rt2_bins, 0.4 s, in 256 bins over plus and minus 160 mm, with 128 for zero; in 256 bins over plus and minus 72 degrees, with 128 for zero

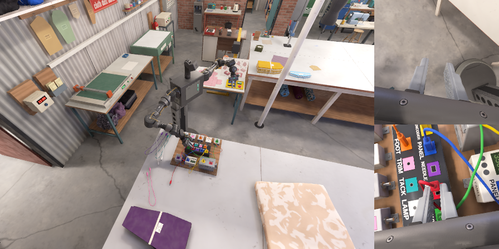R 516 -396 1000, 51 30 -81, 52 -86 0, 13. L 334 523 1165, 46 -27 -85, -50 -87 0, 27. Base. Camera 1160 -1067 2391, -48 45 -75, 69 72 -1

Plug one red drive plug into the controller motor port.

0 125 129 121 128 128 128 255 128 128 128 128 128 128 193 128 128 128
